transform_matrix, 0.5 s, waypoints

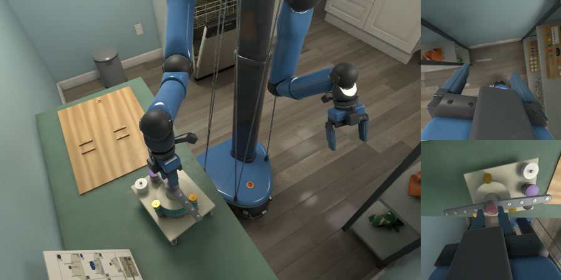R 649 66 239, 7 3 -100, -35 -93 -6, 32. L 255 497 237, 24 40 -88, 66 -73 -15, 94. Base. Camera 936 401 930, -53 -34 -78, -50 87 -4
right matrix: 0.933 -0.352 0.068 0.649 -0.355 -0.934 0.035 0.066 0.052 -0.057 -0.997 0.239; gripper: 0.032
left matrix: 0.707 0.663 0.244 0.255 0.550 -0.734 0.399 0.497 0.444 -0.147 -0.884 0.237; gripper: 0.094
base: 0.000 0.000 0.000

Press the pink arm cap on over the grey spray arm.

right matrix: 0.914 -0.330 0.237 0.588 -0.364 -0.924 0.118 0.036 0.179 -0.194 -0.964 0.261; gripper: 0.053
left matrix: 0.707 0.663 0.245 0.254 0.550 -0.734 0.399 0.497 0.444 -0.148 -0.884 0.237
